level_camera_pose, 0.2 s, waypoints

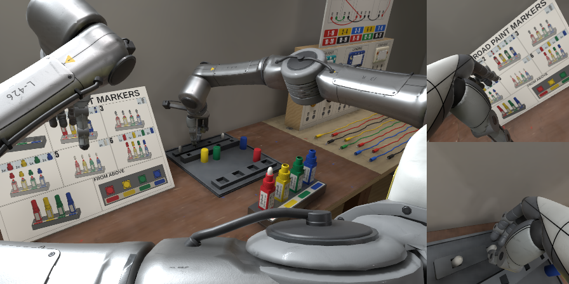R -49 488 1006, 0 100 1, 14 0 99, 15, tips 16 36 133, 25 68 135, 7 66 135, -11 43 71. L -251 256 557, 0 100 0, 61 0 -79, 104, tips 9 10 133, 25 -112 135, 7 -113 135, -11 -113 131. Base. Camera 530, 1 44 90, 100 -3 0
R488622502500600501514500599015t500500500i500500500m500500500r500500500 L437564389500600500561500421104t500500500i500500500m500500500r500500500 B500500500

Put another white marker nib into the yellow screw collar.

R488624502500600500514500599011t500501501i500498501m500496501r500500501
